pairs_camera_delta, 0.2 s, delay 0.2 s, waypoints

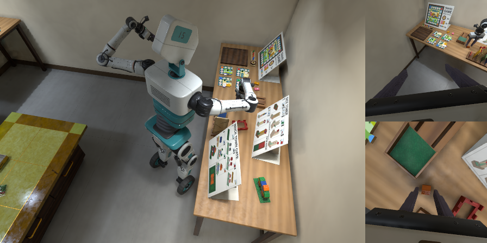R 453 -126 1800, 0 61 79, 33 75 -57, 50. L -177 -590 1630, 59 18 78, 50 68 -54, 128. Base. Camera 1391, 0 -61 -80

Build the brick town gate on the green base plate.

R: position x=+0 y=+13 z=+17 rotation rx=+0.2 ry=+0.3 rz=-0.1 | L: position x=+0 y=+0 z=+0 | base forward=+0 left=+0 turn_left=+0.0
